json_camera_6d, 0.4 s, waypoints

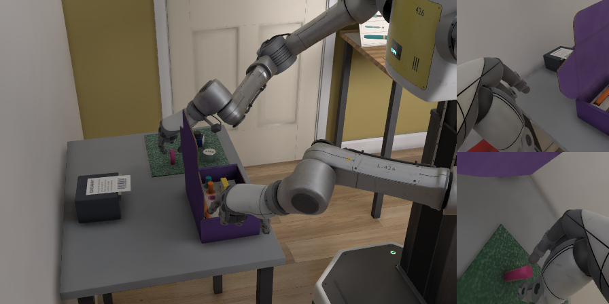R -169 -7 1654, -13 65 75, -97 7 -23, 16, tips 15 28 134, 17 73 135, 7 47 80, -11 43 71. L 22 139 1151, -11 57 82, 96 27 -6, 74, tips 9 10 133, 16 -112 134, 7 -47 80, -11 -43 72. Base. Camera 898, 0 -86 -52
{"right": {"position": [-0.169, -0.007, 1.654], "rotation": [0.199, 0.759, -0.620, -0.971, 0.066, -0.230], "gripper": 0.016, "thumb": [0.015, 0.028, 0.134], "index": [0.017, 0.073, 0.135], "middle": [0.007, 0.047, 0.080], "ring": [-0.011, 0.043, 0.071]}, "left": {"position": [0.022, 0.139, 1.151], "rotation": [0.256, -0.776, 0.576, 0.960, 0.274, -0.058], "gripper": 0.074, "thumb": [0.009, 0.010, 0.133], "index": [0.016, -0.112, 0.134], "middle": [0.007, -0.047, 0.080], "ring": [-0.011, -0.043, 0.072]}, "base": [0.000, 0.000, 0.000]}

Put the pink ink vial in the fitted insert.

{"right": {"position": [-0.169, -0.003, 1.657], "rotation": [0.198, 0.758, -0.621, -0.971, 0.064, -0.232], "gripper": 0.010, "thumb": [0.015, 0.032, 0.134], "index": [0.016, 0.067, 0.135], "middle": [0.007, 0.047, 0.080], "ring": [-0.011, 0.043, 0.071]}, "left": {"position": [0.022, 0.139, 1.151], "rotation": [0.256, -0.776, 0.576, 0.960, 0.274, -0.058], "gripper": 0.073, "thumb": [0.009, 0.010, 0.133], "index": [0.016, -0.113, 0.135], "middle": [0.007, -0.047, 0.080], "ring": [-0.010, -0.042, 0.072]}, "base": [0.000, 0.000, 0.000]}
